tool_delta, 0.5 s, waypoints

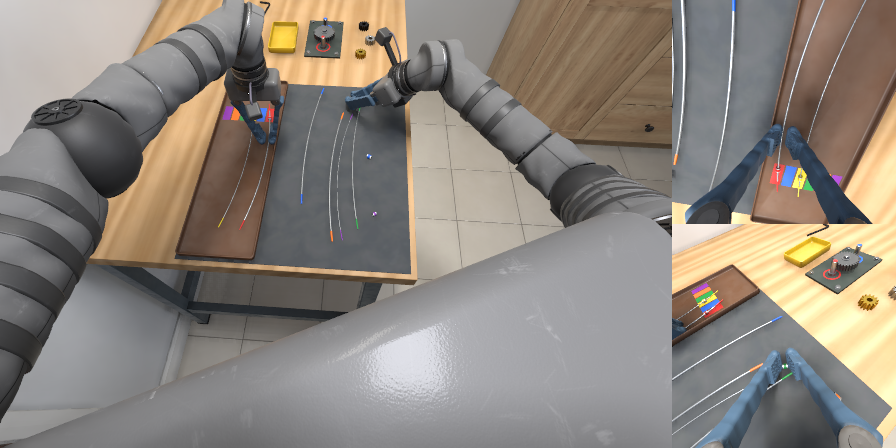R 45 586 649, -58 70 42, 58 0 81, 7. L -158 587 535, 0 100 -2, -100 0 0, 6. Camera 605, 0 89 46, 100 0 0

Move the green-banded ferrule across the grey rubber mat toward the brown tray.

R495445447514500487498 L507497453486497561501
